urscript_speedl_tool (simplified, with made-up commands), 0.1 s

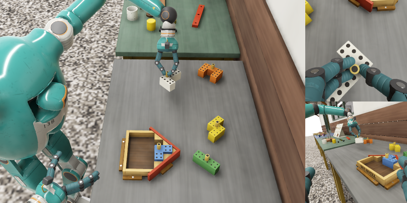R -241 872 578, 51 7 86, 86 6 -51, 126, tips 0 -75 146, 12 74 147, -12 74 147. L 62 898 1071, -1 84 -54, -99 6 11, 5, tips 0 12 145, 12 -10 147, -12 -11 146. Base. Camera 1033, 0 71 70, 100 0 0

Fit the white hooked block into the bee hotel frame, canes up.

right: speedl(in_tool([0.000, 0.000, 0.000, 0.00, 0.00, 0.00]), a=5)
right: rq_move(0)
right: set_thumb([0.000, 0.000, 0.000])
right: set_index([0.000, 0.000, 0.000])
right: set_middle([0.000, 0.000, 0.000])
left: speedl(in_tool([0.109, 0.012, 0.003, 0.34, -0.08, -0.48]), a=5)
left: rq_move(255)
left: set_thumb([0.000, 0.000, 0.000])
left: set_index([0.000, 0.000, 0.000])
left: set_middle([0.000, 0.000, 0.000])
set_base([0.000, 0.000, 0.00])
